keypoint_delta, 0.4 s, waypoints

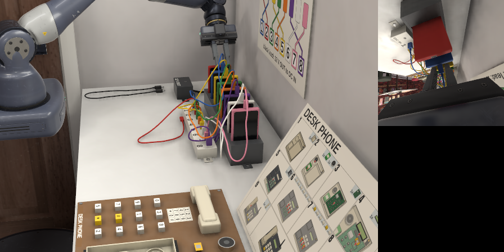R 98 561 1575, 12 70 -71, 99 -2 15, 21. Base. Camera 1535, 0 44 90, 100 1 0

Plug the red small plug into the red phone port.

R498496502502501501502501501 B500500500
